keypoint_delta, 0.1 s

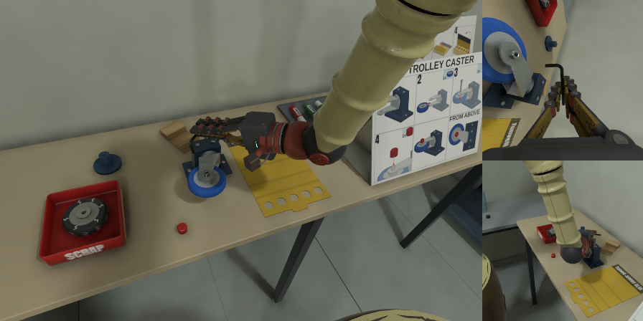R -64 415 495, -86 29 42, -30 -95 5, 5. Base. Camera 562, 4 72 69, 100 -6 0

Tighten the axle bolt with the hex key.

R518514511472467453480476451 B500500500
